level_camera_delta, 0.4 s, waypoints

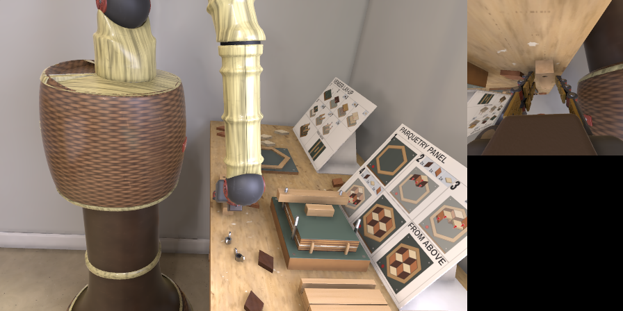R 35 525 819, -8 61 79, -99 0 -10, 48. Base. Camera 556, 4 43 90, 100 -10 0

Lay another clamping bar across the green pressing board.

R500499500500500500460 B500500500
